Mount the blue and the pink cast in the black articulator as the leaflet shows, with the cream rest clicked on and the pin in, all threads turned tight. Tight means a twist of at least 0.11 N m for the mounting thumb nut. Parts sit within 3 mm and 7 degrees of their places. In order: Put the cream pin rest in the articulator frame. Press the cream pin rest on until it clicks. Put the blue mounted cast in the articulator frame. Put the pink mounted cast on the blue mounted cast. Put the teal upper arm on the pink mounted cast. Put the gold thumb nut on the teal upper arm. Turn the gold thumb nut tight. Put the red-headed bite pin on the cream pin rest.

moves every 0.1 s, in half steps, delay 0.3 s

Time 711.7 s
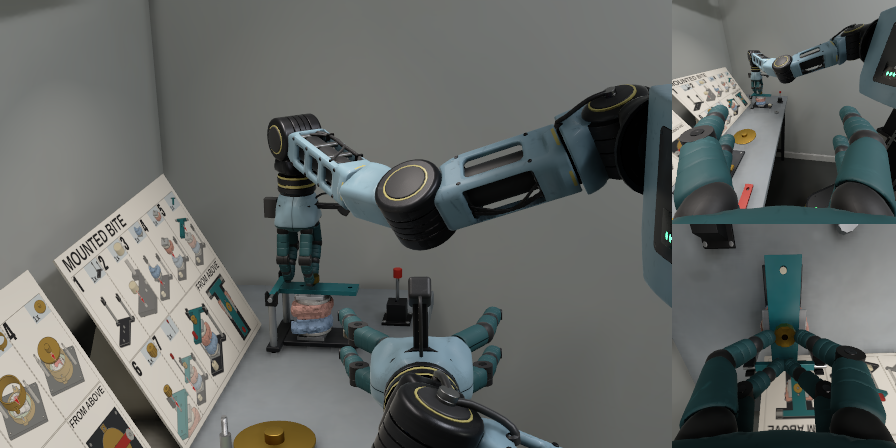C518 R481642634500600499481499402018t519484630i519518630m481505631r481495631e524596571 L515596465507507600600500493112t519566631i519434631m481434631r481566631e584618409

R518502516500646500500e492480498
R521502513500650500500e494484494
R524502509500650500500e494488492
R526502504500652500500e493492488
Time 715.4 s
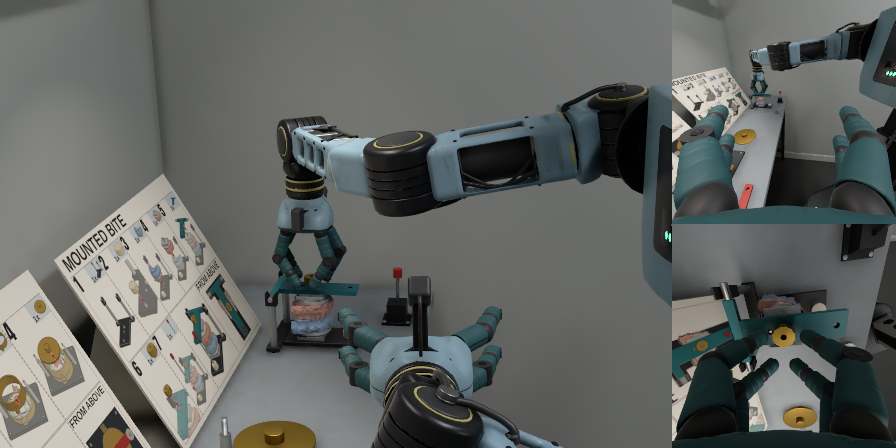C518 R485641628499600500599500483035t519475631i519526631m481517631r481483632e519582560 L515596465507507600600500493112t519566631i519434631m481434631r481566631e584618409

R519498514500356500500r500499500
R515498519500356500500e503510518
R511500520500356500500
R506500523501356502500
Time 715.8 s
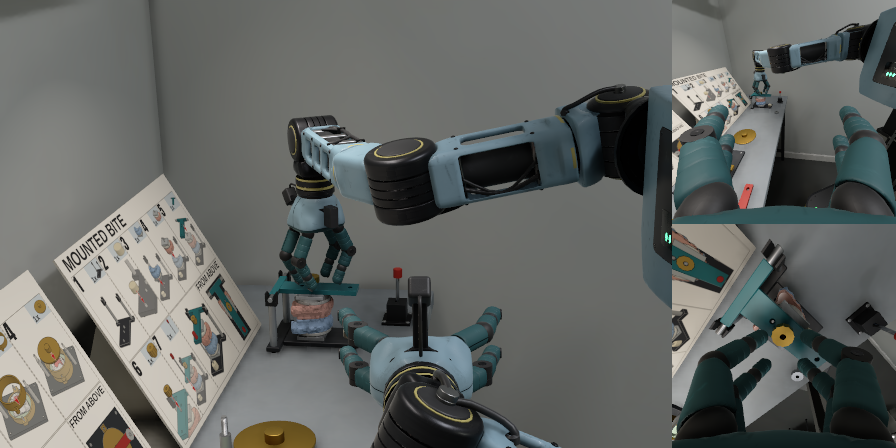C518 R489641630499600500571500571032t519476631i519524631m481524631r481477631e520586560 L515596465507507600600500493112t519566631i519434631m481434631r481566631e584618409

R502500521501356502500
R498498520502356501500
R492498519500356500500
R487498517502356501500e504504528
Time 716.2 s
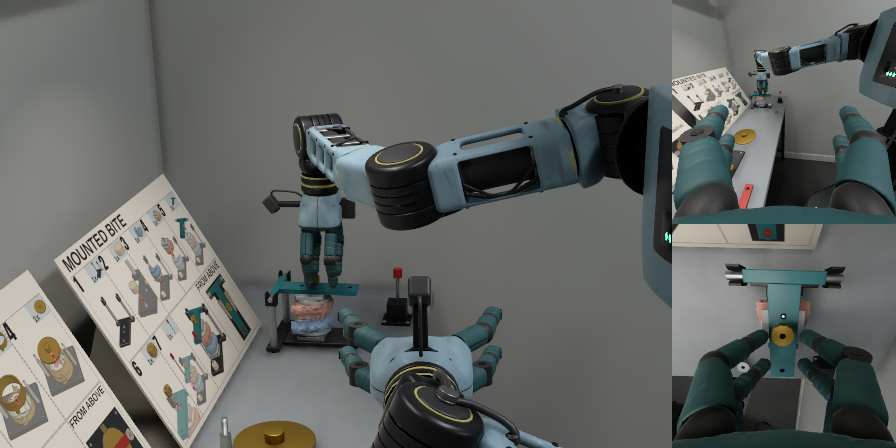C518 R491641633499600500493500600032t519476631i519524631m481524631r481477631e521588563 L515596465507507600600500493112t519566631i519434631m481434631r481566631e584618409

R483498514500356500500e506504527
R483498509501356502500e506506523
R482498503501356502500e504508520
R480498498501356502500
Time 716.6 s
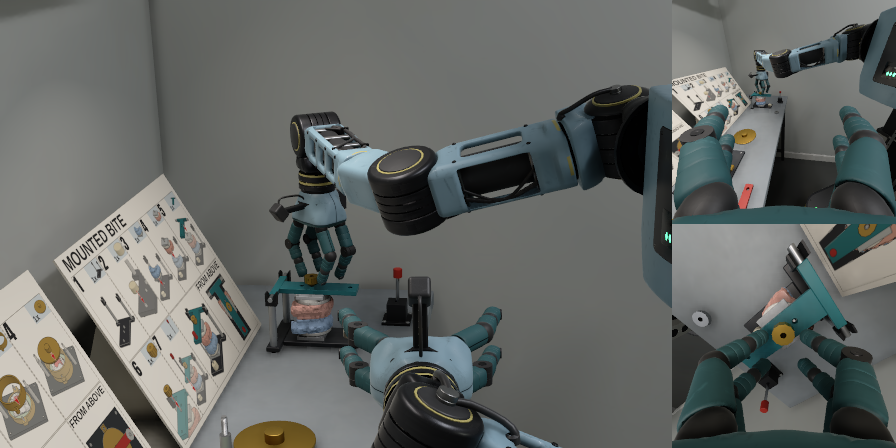C518 R489641637500600500420500560032t519476631i519524631m481524631r481477631e522590568 L515596465507507600600500493112t519566631i519434631m481434631r481566631e584618409

R479496494502356501500
R481498488502356501500
R486498485502356501500
R489498482500356500500
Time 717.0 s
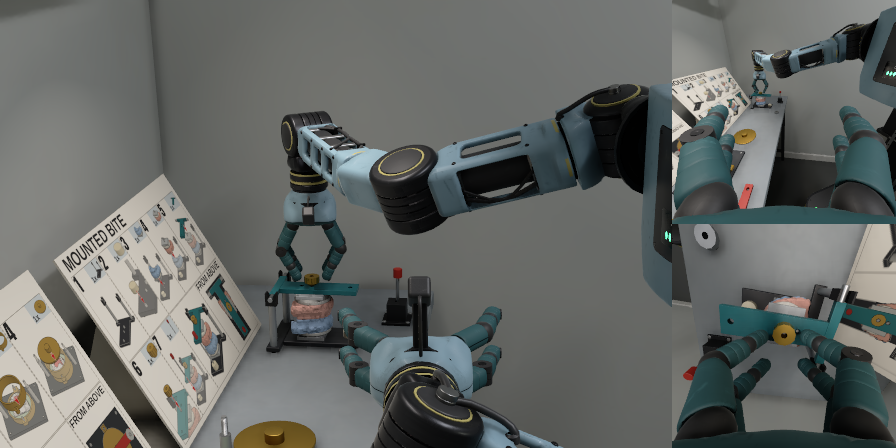C518 R485641638499600500402499478032t519476631i519524631m481524631r481477631e523591571 L515596465507507600600500493112t519566631i519434631m481434631r481566631e584618409

R492500479500356500500e504514495
R496502478499364502500
R499502483499404502500
hold
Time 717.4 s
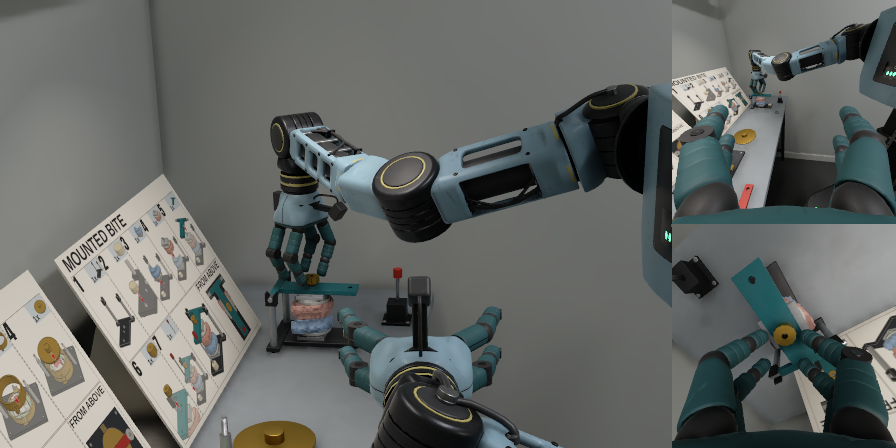C518 R482641635500600500452500412032t519476631i519524631m481524631r481477631e524594571 L515596465507507600600500493112t519566631i519434631m481434631r481566631e584618409

R504500495500482500500
hold
hold
hold
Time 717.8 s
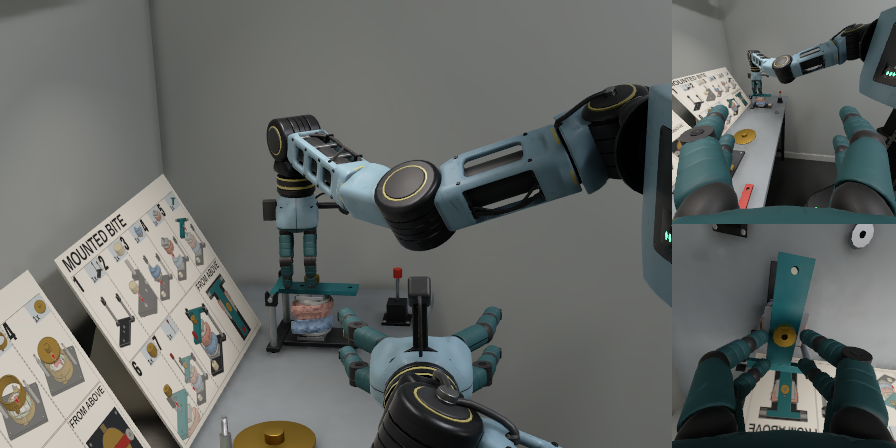C518 R481642633500600499502499400032t519476631i519524631m481524631r481477631e524596570 L515596465507507600600500493112t519566631i519434631m481434631r481566631e584618409

Rt500505500i500495500m500494500r500506500
R502496501
Rt500505500r500506500
Rt500504500i500495500m500496500
Rt500502499i500497499m500496499r500504499
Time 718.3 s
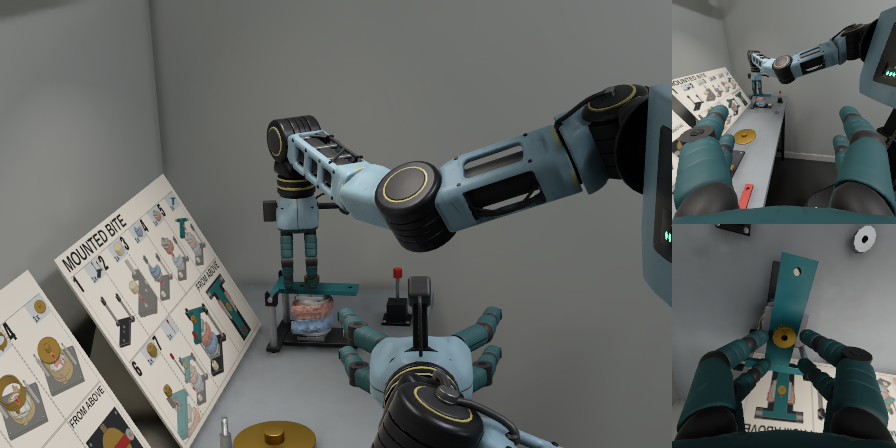C518 R481642633500600499504499400027t519479631i519522631m481521631r481479631e524596570 L515596465507507600600500493112t519566631i519434631m481434631r481566631e584618409

Rt500505498i500490497m500490496r500510496
Rt500510496i500483493m500484493r500516493
Rt500511496i500481493m500484493r500516493
R502498499t500512496i500480492m500488495r500512495
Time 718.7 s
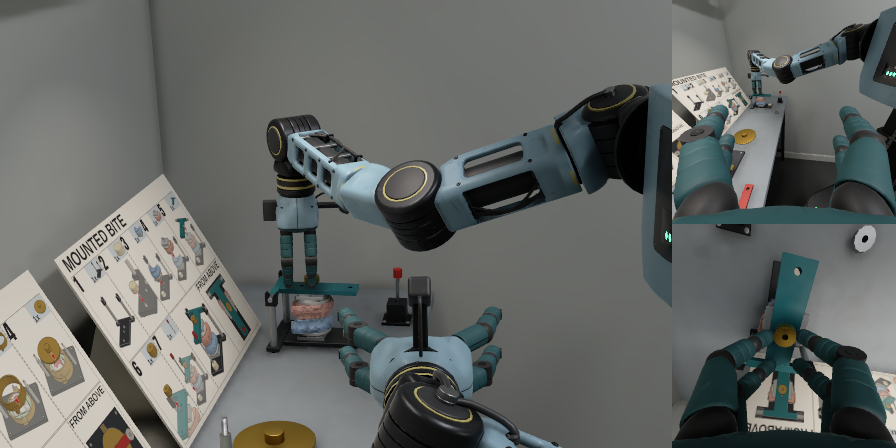C518 R481642633500600499504499400022t519482631i519520631m481517631r481484631e524596570 L515596465507507600600500493112t519566631i519434631m481434631r481566631e584618409

R502502499
R503502503500526500500
R505502510500572500500t500510497i500483494m500495498r500506498
R508502515500612500500t500508498i500486496m500497499r500503499
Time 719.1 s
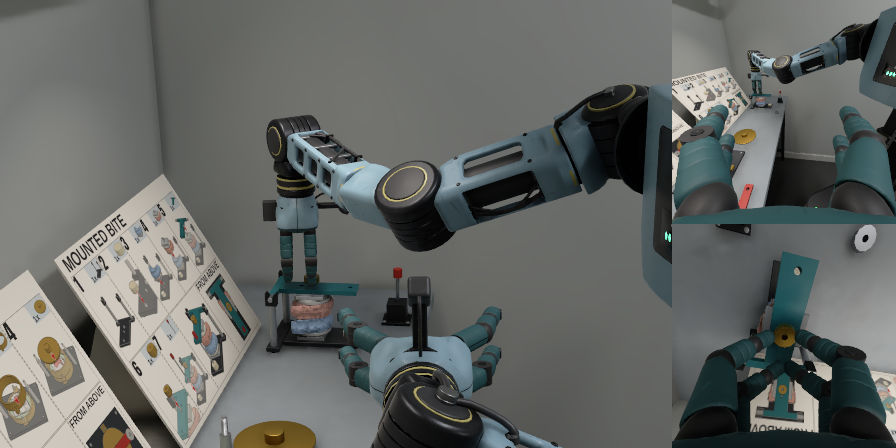C518 R481642633500600499504499400019t519484630i519518631m481506627r481494627e524596570 L515596465507507600600500493112t519566631i519434631m481434631r481566631e584618409

R511502518500634500500t500509497i500485495m500496498r500504498
R516502517500642500500m500495498r500505498e493480504
R518502516500644500500t500509497i500486495m500496498r500504498e494482500
R521502513498644499500t500508497i500487495r500503498e495484496
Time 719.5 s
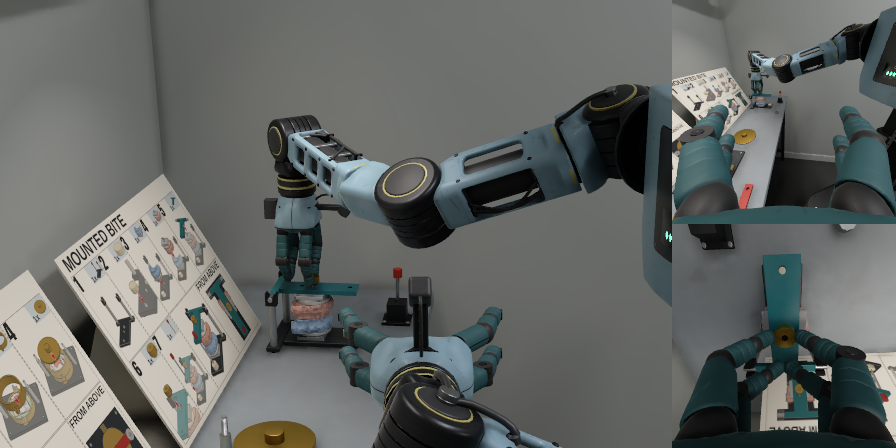C518 R482642635500600499462499408018t518483631i519518631m481507628r481494628e524594572 L515596465507507600600500493112t519566631i519434631m481434631r481566631e584618409

R523502507498644499500i500488496m500497499r500503499e494486492
R524502503498644499500t500507498m500498499r500502499
R524502497500646500500t500508497i500486495m500496498r500504498
R523502492501646498500t500509497i500485495m500495498r500505498
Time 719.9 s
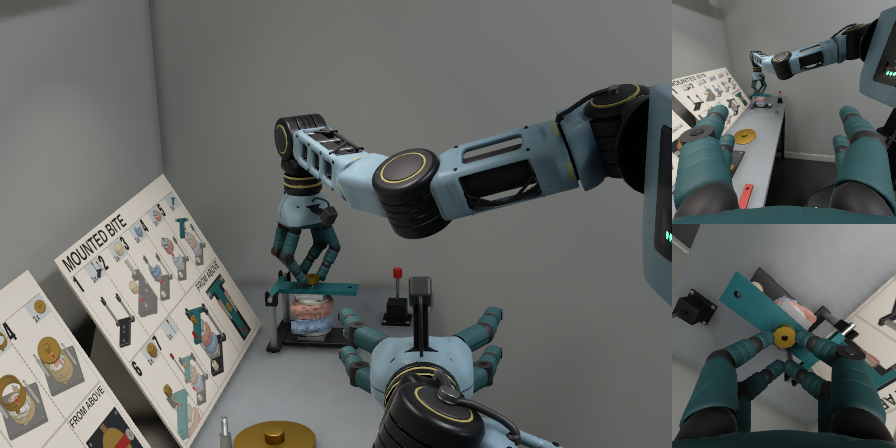C518 R484642637499600500409499458018t518483630i519518631m481507628r481494628e523592572 L515596465507507600600500493112t519566631i519434631m481434631r481566631e584618409

R522502488501646498500
R519502485498644499500t501510497i500484494m500494497r500506497
R516502482498644499500e492482470
R513502479498644499500i500485495
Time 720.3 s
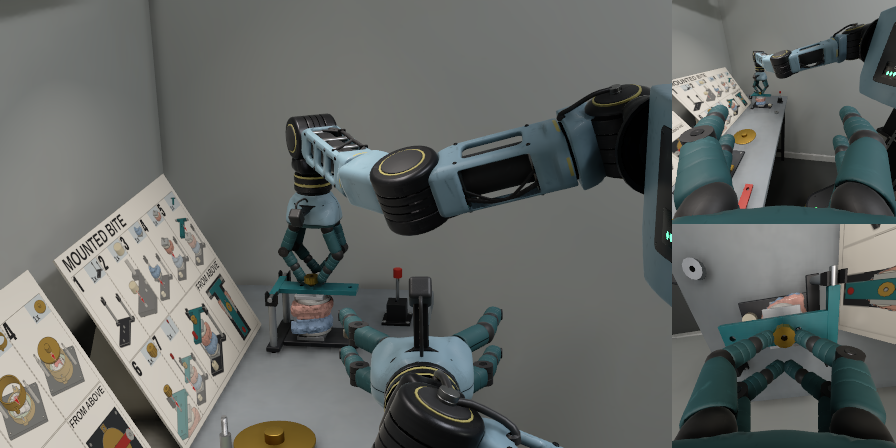C518 R488642637499600500414500550018t518483630i519518631m481506628r481494628e522590568 L515596465507507600600500493112t519566631i519434631m481434631r481566631e584618409

R507500477499644498500t500510497m500495498
R503502476499646498500
R496502478499646498500t500509497i500486495m500496498r500504498
R494502479499644498500i500487495
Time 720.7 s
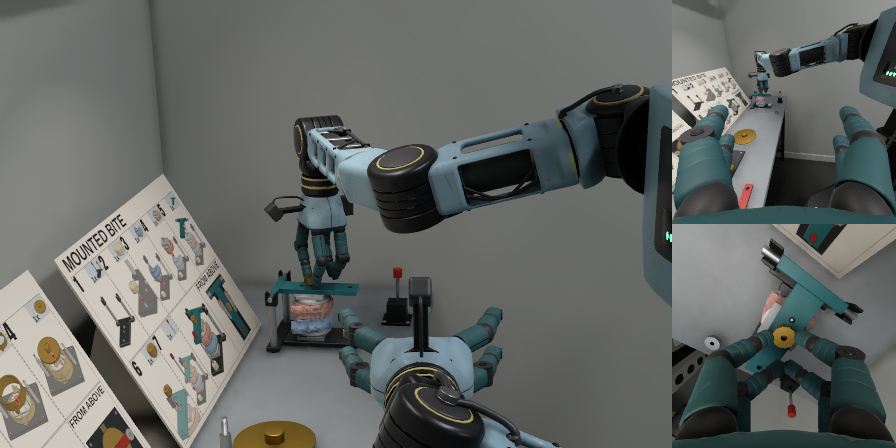C518 R490642634499600499471500596018t519483630i519517630m481506627r481494628e521588564 L515596465507507600600500493112t519566631i519434631m481434631r481566631e584618409

R489502482498644499500t500508498i500488496m500497499r500503499
R486502485500644500500e497484491
R483502488500646500500r500503499e495480496
R479502494499646498500i500490497m500498499r500502499
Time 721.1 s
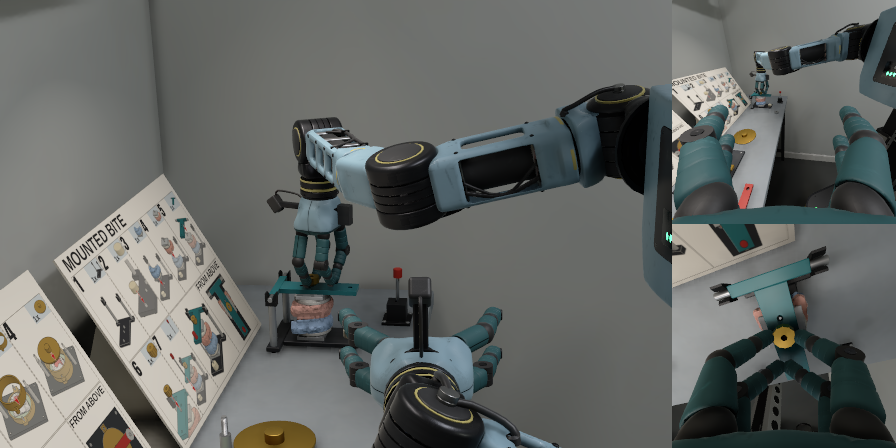C518 R490642630499600499562501579018t519483631i519518631m481506628r481494628e520586560 L515596465507507600600500493112t519566631i519434631m481434631r481566631e584618409

R480502498498646499500t500507497i500491497m500499499r500501499
R480502502498644499500t500506498i500492498m500501500r500499500
R481502507498644499500i500493498
R486502511498620499500t500508498i500489497m500497499r500503499
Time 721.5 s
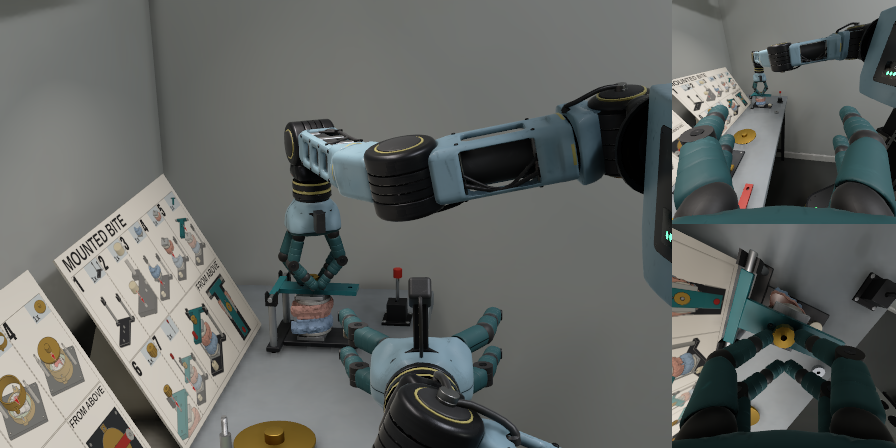C518 R486642628499600500600501505019t518483631i519518631m481507628r481493628e519583560 L515596465507507600600500493112t519566631i519434631m481434631r481566631e584618409

R494502506500574500500t500511496i500484494m500493497r500508497
Rt500512496m500492496r500508496
Rt500510496i500485494m500494497r500506497
Rt500509497i500486495m500495498r500504498
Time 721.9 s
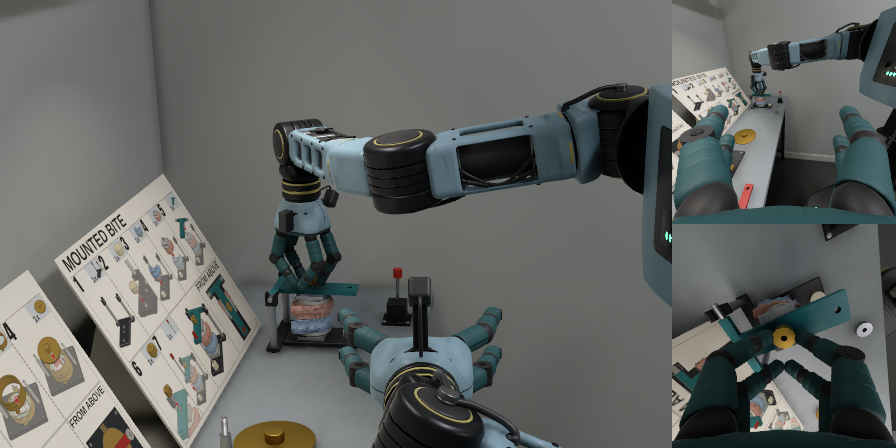C518 R483642629500600500574500433019t518483631i519518631m481507628r481493628e519582563 L515596465507507600600500493112t519566631i519434631m481434631r481566631e584618409

Ri500487495m500496498
R502500499t500507498i500490497m500497499r500503499
R502494499t500502499i500497499m500499499r500501499
R502488499499492502500t500499500i500501500m500501500r500499500
R508488494499452502500t500497500i500503500m500503500r500497500e498492493
R516492490500408500500t500495500i500505500m500505500r500495500e500498485
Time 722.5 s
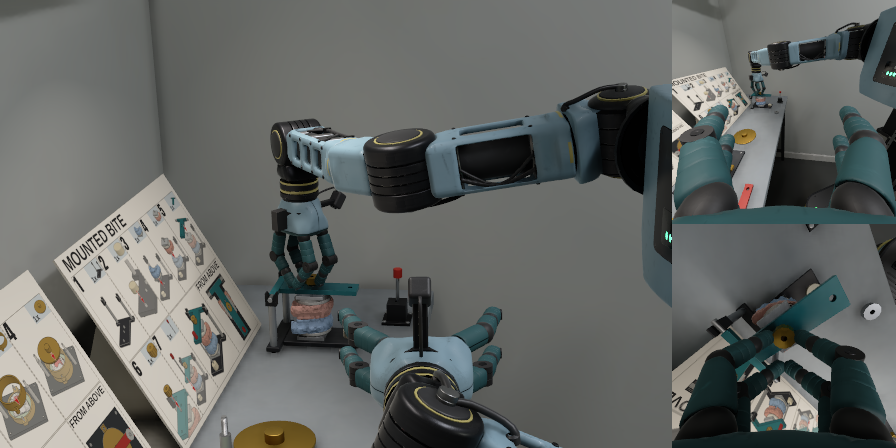C518 R483642630500600500569500427019t518483631i519518631m481507628r481494628e519582562 L515596465507507600600500493112t519566631i519434631m481434631r481566631e584618409

R522496490500374500500t500494500i500506500m500511502r500488502e501504484
R525498493500360500500t500497500i500503500m500512502r500488502e502512486
R526498497502358501500i500501500m500510502r500490502e502514486
R526498504502356501500m500507502r500493502e502512492
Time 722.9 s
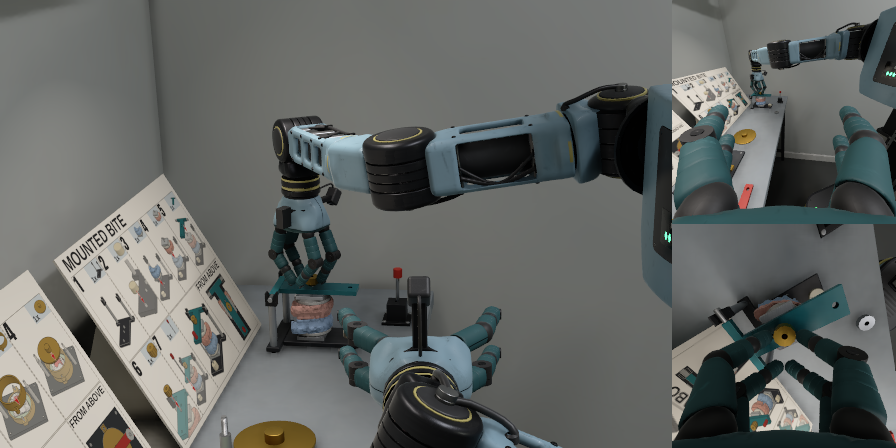C518 R483641629499600500584501445025t518480631i519521631m481509628r481491628e519581561 L515596465507507600600500493112t519566631i519434631m481434631r481566631e584618409

R523498507502356501500e502512499
R522498511500356500500e502512507
R519498514500356500500e503514511
R516498517500356500500e504514516
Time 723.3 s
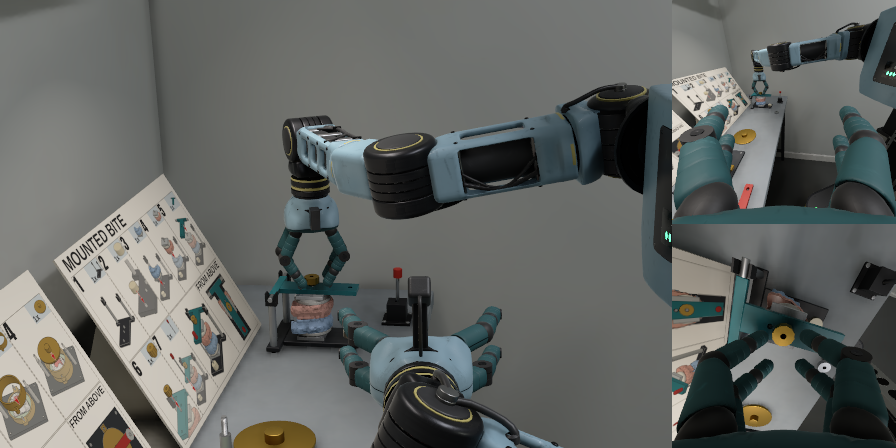C518 R487641628499600500597501525032t518476631i519524631m481521630r481479630e519583559 L515596465507507600600500493112t519566631i519434631m481434631r481566631e584617409

R511498520502356501500e502512520
R506500523502356501500
R501500523501356502500
R496498522499356502500
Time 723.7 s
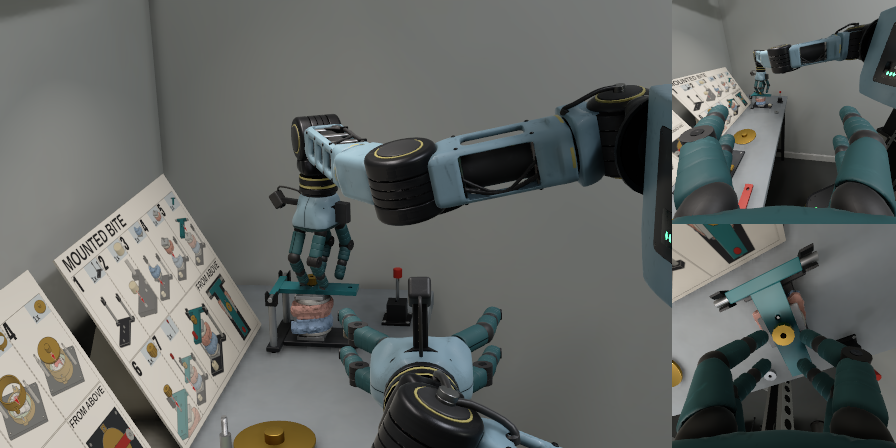C518 R490641631500600500544501590032t518476631i519524631m481523631r481477631e520585560 L515596465507507600600500493112t519566631i519434631m481434631r481566631e584618409

R494498521500356500500
R489498515502356501500
R484498512502356501500e506508523
R481498507501356502500e504506522
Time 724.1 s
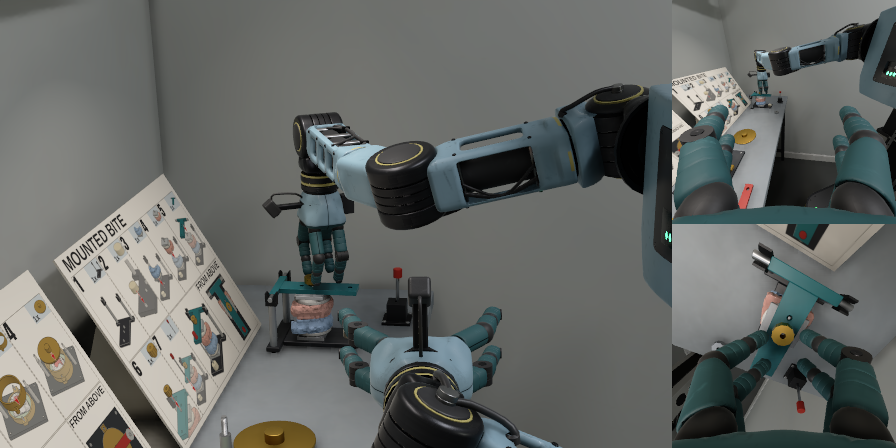C518 R490641635499600499452500588032t518476631i519524631m481523631r481477631e521588566 L515596465507507600600500493112t519566631i519434631m481434631r481566631e584618409

R480498502499356502500e506508521
R482498499502356501500e504508516
R481498494502356501500
R480498490501356502500
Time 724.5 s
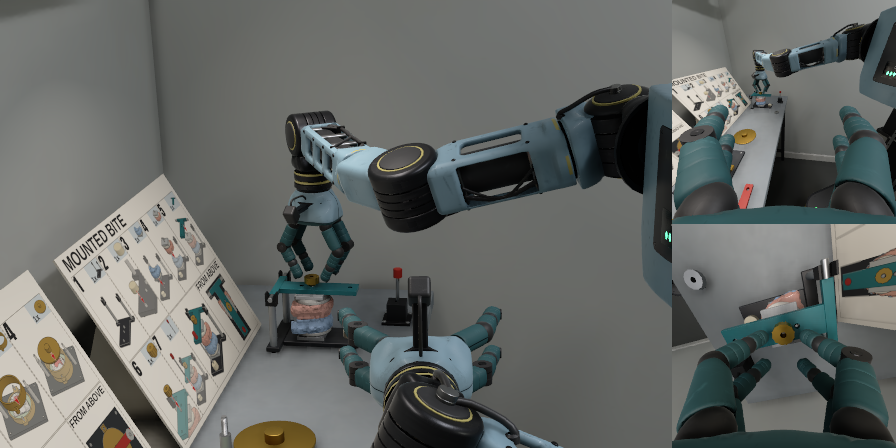C518 R487641637500600500405500531032t518476631i519524631m481523631r481477631e522589569 L515596465507507600600500493112t519566631i519434631m481434631r481566631e584618409

R484498485499356502500
R487498481499356502500
R492500479502356501500e505518491
R496502478502364501500e504518487
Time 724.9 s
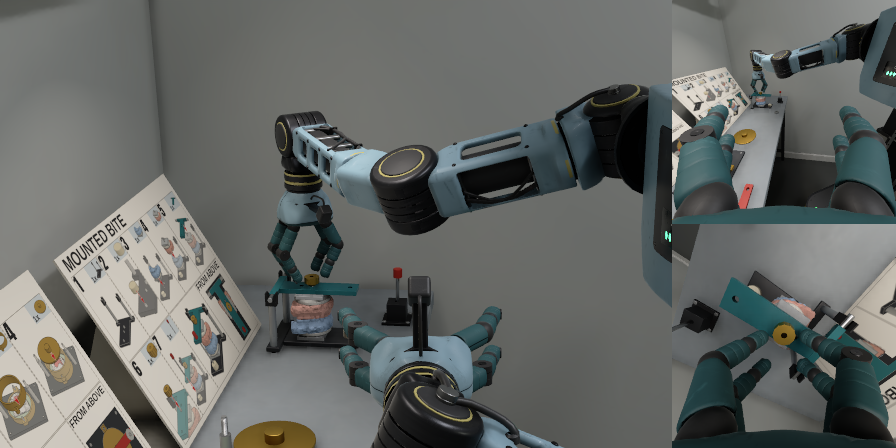C518 R483641637500600500414500449032t518476631i519524631m481523631r481477631e523591571 L515596465507507600600500493112t519566631i519434631m481434631r481566631e584618409

R501502484502404501500
hold
R503498497500482500500
hold
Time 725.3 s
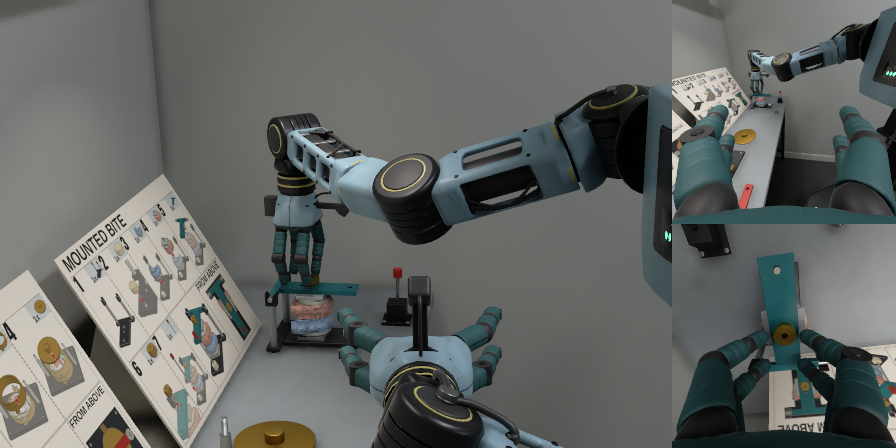C518 R481642633500600500490500400032t518476631i519524631m481523631r481477631e524595570 L515596465507507600600500493112t519566631i519434631m481434631r481566631e584618409

R502498499
hold
R503498497t501504500i500495500m500495500r500505500
hold
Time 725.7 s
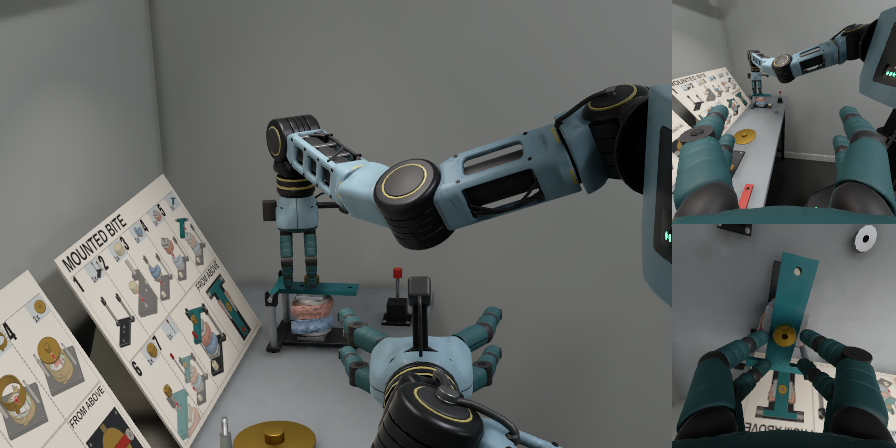C518 R481642633500600500504500400032t518476631i519524631m481523631r481477631e524595570 L515596465507507600600500493112t519566631i519434631m481434631r481566631e584618409

Rt500504500i500495500m500495500r500505500
Rt500504500i500495500m500496500r500504500
Rt499500500i500499500m500499500r500502500
Rt500503499i500493498m500493498r500507498
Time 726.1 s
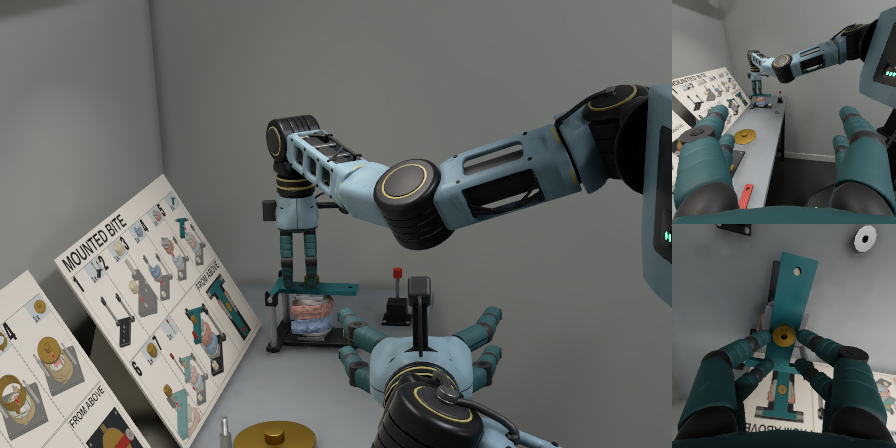C518 R481642633500600500504500400023t519480631i519520631m481519631r481481631e524595570 L515596465507507600600500493112t519566631i519434631m481434631r481566631e584618409

Rt500508497i500486495m500487495r500513495
Rt500512496i500481492m500482492r500518492
R502500499r500513494
R502504499t500512496i500481492m500491496r500509496
R503504503499526502500
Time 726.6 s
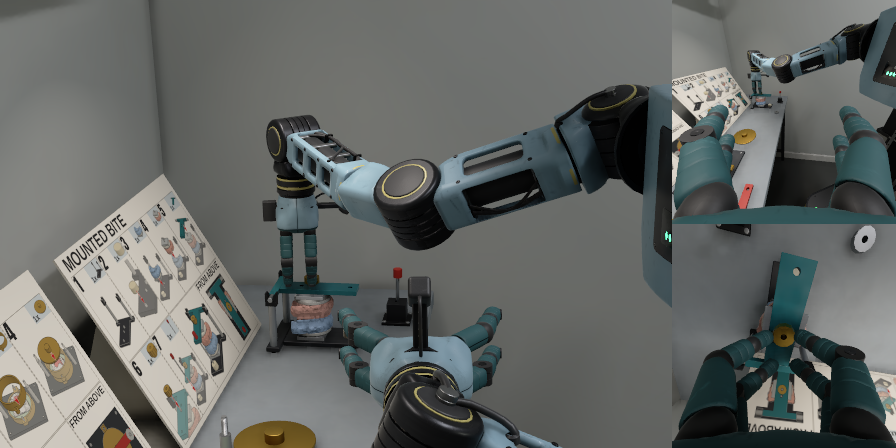C518 R481642633500600500504500400019t518482630i519517631m481509628r481491628e524595570 L515596465507507600600500493112t519566631i519434631m481434631r481566631e584618409

R503504509499572502500
R506502516500612500500
R511502520498634499500
R516504517498642499500e494480506
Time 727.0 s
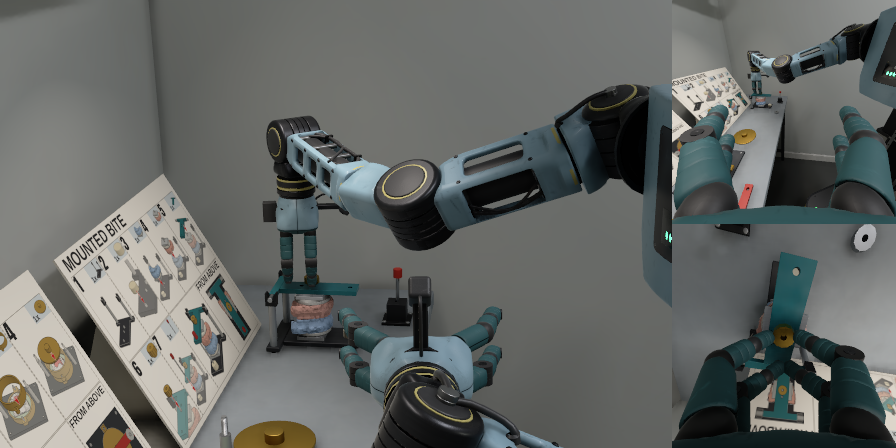C518 R481642633500600500501500400018t518483630i519517630m481506627r481494627e524595570 L515596465507507600600500493112t519566631i519434631m481434631r481566631e584618409

R520504517498646499500e496482501
R522502511500646500500e494484494
R525502508500646500500e495488490
R525502501500644500500
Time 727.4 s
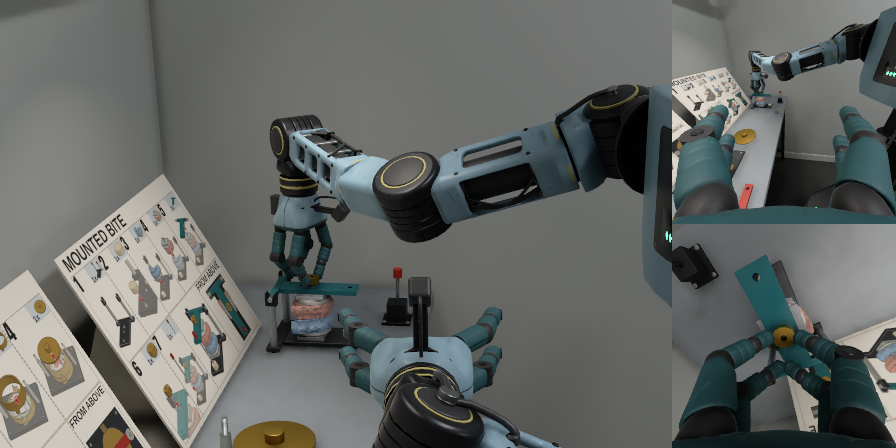C518 R482642636500600499435499424018t518483630i519517630m481506627r481494627e523593571 L515596465507507600600500493112t519566631i519434631m481434631r481566631e584618409

R526504497498644499500
R526504491498646499500
R522502488499646498500
R520502483499646498500e494490471
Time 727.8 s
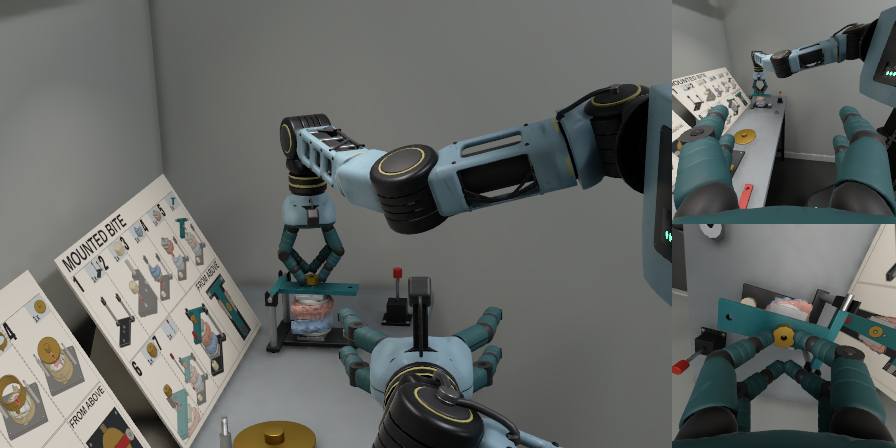C518 R486642637499600500400499499018t518483630i519517630m481506627r481494627e522590570 L515596465507507600600500493112t519566631i519434631m481434631r481566631e584617409

R517502480501644498500e492486470
R513502477501644498500
R508502475499646498500
R501502475498646499500
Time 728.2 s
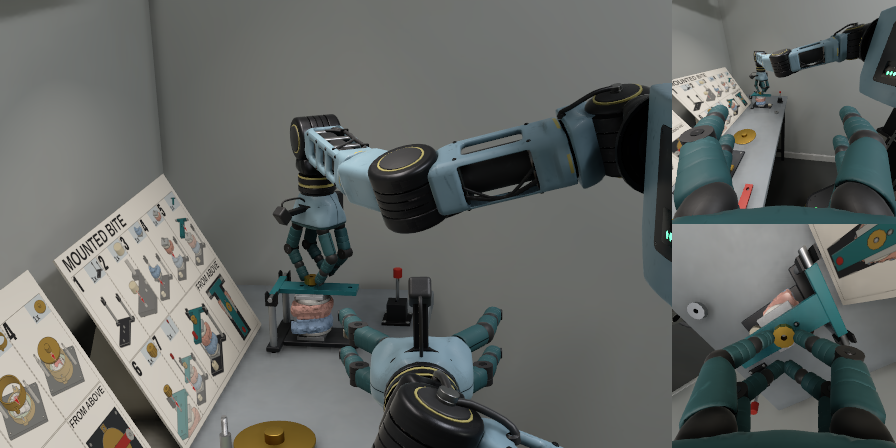C518 R489642636499600499434500575018t518483630i519517630m481506627r481494627e521589567 L515596465507507600600500493112t519566631i519434631m481434631r481566631e584617409

R497502476498646499500
R492502477498644499500
R489502480499644498500e496482486
R484502483499646498500
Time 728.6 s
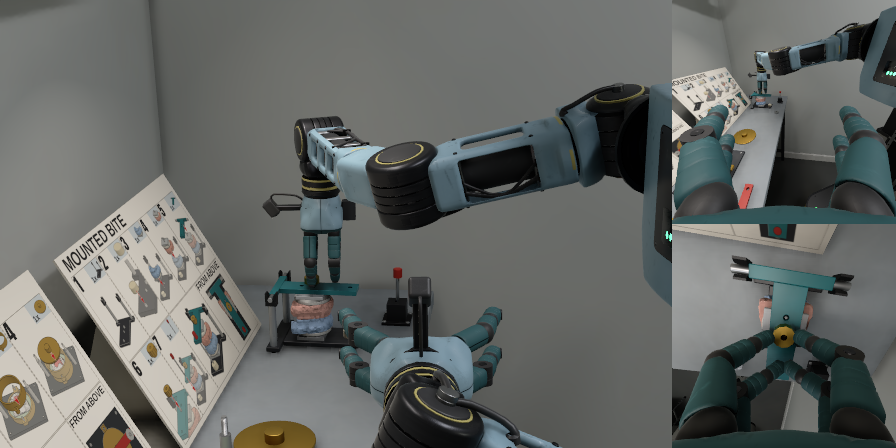C518 R490642632499600500524501597018t518483630i519517630m481506627r481494627e520586561 L515596465507507600600500493112t519566631i519434631m481434631r481566631e584617409

R481502486498646499500
R480502492498646499500
R480502498498644499500
R479502502498644499500
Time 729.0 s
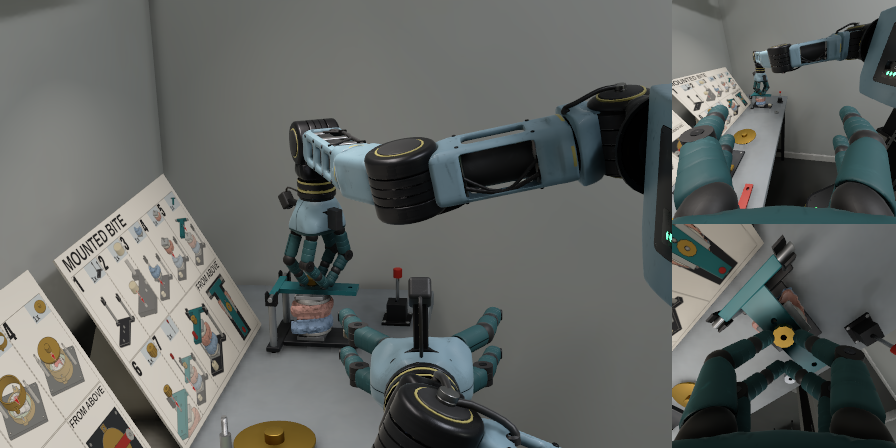C518 R489642629499600500583501555018t518483630i519517630m481506627r481494627e520584559 L515596465507507600600500493112t519566631i519434631m481434631r481566631e584618409

R481504507498646499500e498486520
R485502508498620499500
R492502506500576500500
hold
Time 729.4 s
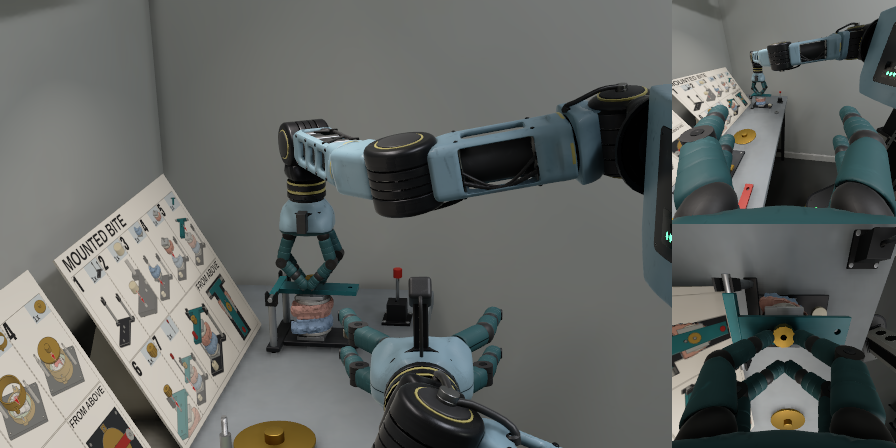C518 R485642628500600500596500474018t518483630i519517630m481506627r481494627e519582560 L515596465507507600600500493112t519566631i519434631m481434631r481566631e584618409

hold
hold
hold
R502498499t500509497i500486495m500494497r500506497
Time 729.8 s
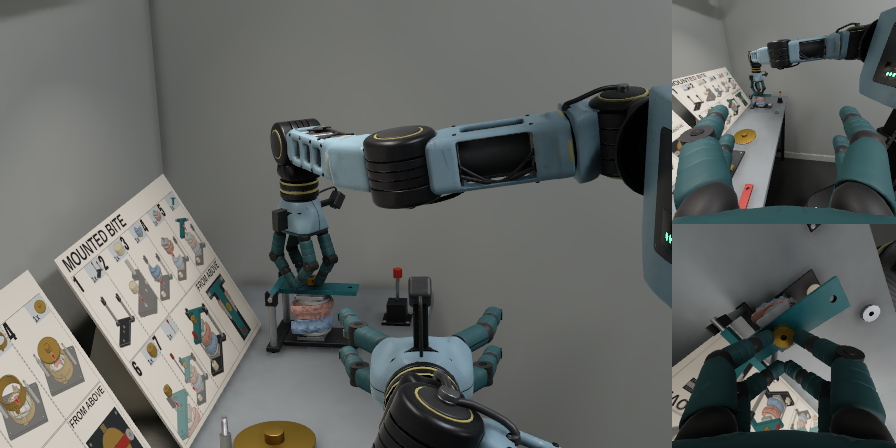C518 R483642629500600500569500428018t518483630i519517630m481506627r481494627e519581562 L515596465507507600600500493112t519566631i519434631m481434631r481566631e584618409

R503492497498492501500t500503499i500495499m500498499r500502499
R508492494499452502500t500499500i500501500m500501500r500499500
R516492490499408502500t500497500i500503500m500503500r500497500
R522494490502374501500t500495500i500505499m500505500r500495500
R526496491502360501500t500494500i500505500m500511502r500489502
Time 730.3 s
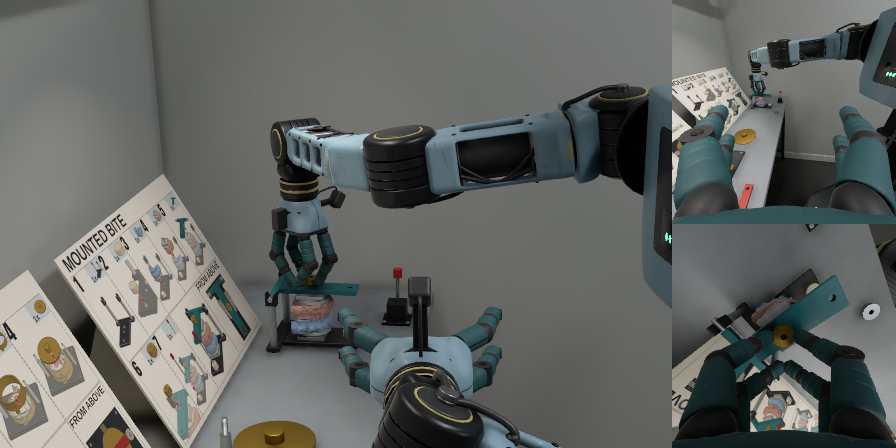C518 R483642629500600500571500430019t518482630i519518631m481507627r481494627e519581562 L515596465507507600600500493112t519566631i519434631m481434631r481566631e584618409

R526498497502356501500t500497500i500503500m500512503r500488503e501508490
R525500501500356500500t500499501m500510503r500489503e501506496
R523500507500356500500m500507502
R522500511502356501500r500496501
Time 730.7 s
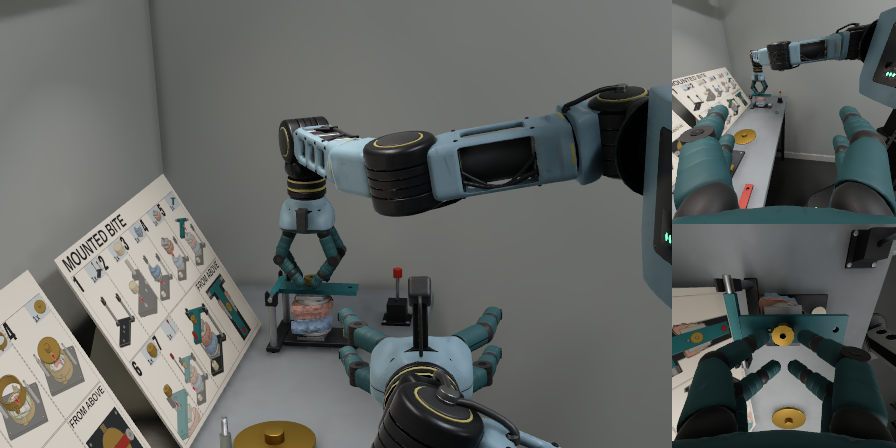C518 R486641628499600500600501494030t518477630i519522630m481514628r481486628e519582559 L515596465507507600600500493112t519566631i519434631m481434631r481566631e584618409

R518498516502356501500
R515498519502356501500
R511498520500356500500e502508521
R506498523500356500500m500501500r500499500
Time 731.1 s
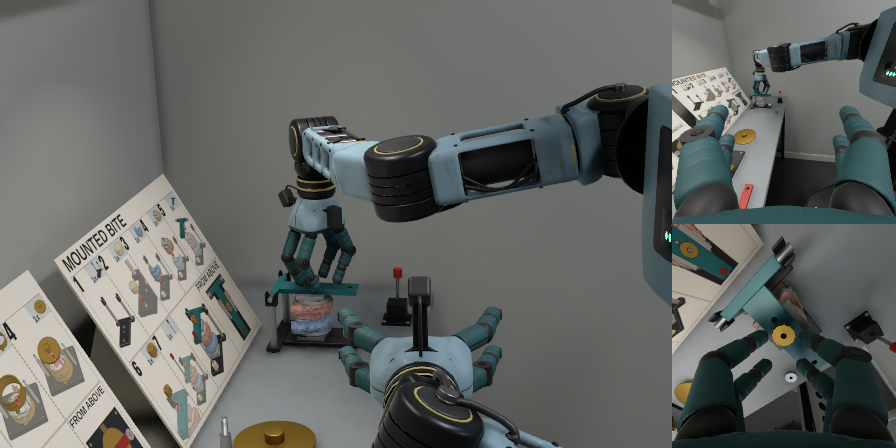C518 R490642630499600500562501578030t518476631i519523631m481522631r481478631e520584559 L515596465507507600600500493112t519566631i519434631m481434631r481566631e584618409

R502498521500356500500
R496498522502356501500
R492498520501356502500
R488498517501356502500
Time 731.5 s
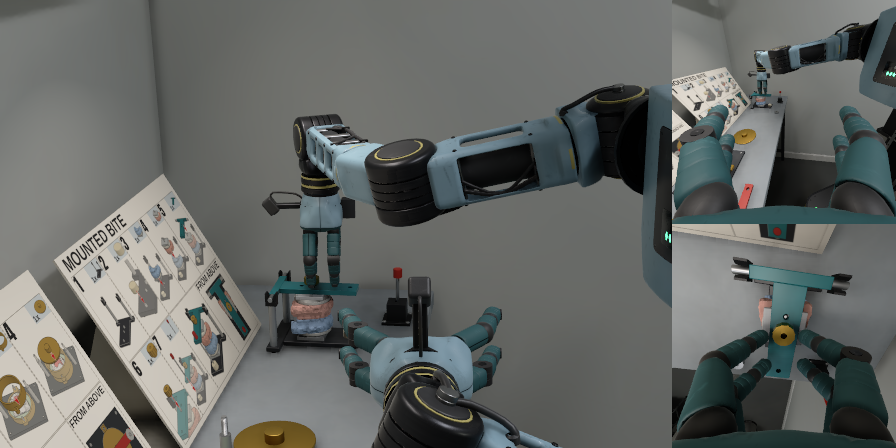C518 R490641633500600499482501598030t518476631i519523631m481523631r481477631e520586563 L515596465507507600600500493112t519566631i519434631m481434631r481566631e584618409

R486498512499356502500e507510525
R483498507502356501500e504506522
R480498502502356501500e505506518
R480498498501356502500e504508514
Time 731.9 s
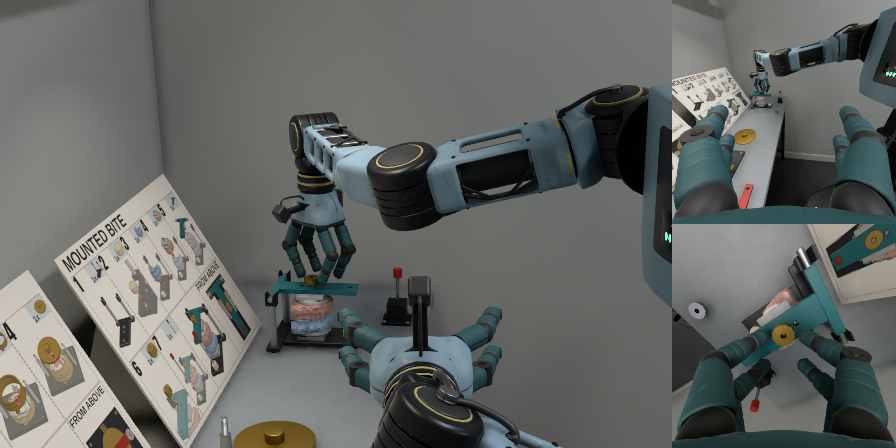C518 R489641637499600500420500560030t518476631i519523631m481523631r481477631e521588567 L515596465507507600600500493112t519566631i519434631m481434631r481566631e584618409

R481498494501356502500e505510512
R483498488501356502500e503510505
R484498485502356501500
R487500481502356501500
